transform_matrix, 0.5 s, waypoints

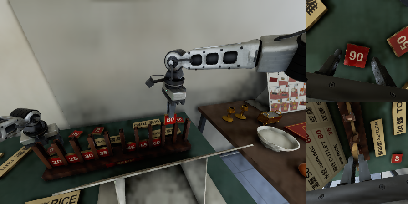R 492 -170 211, 0 1 -100, 100 2 0, 9. L 591 369 30, 19 7 -98, 36 -93 0, 66. Base. Camera 128 -19 498, 84 -18 -51, -21 -98 0
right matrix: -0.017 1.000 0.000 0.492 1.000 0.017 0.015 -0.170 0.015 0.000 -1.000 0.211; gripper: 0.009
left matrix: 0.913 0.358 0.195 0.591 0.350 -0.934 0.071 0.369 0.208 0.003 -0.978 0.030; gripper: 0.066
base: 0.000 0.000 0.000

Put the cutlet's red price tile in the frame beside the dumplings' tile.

right matrix: -0.017 1.000 0.000 0.492 1.000 0.017 0.015 -0.170 0.015 0.001 -1.000 0.128; gripper: 0.000
left matrix: 0.913 0.358 0.195 0.591 0.350 -0.934 0.071 0.369 0.207 0.003 -0.978 0.017
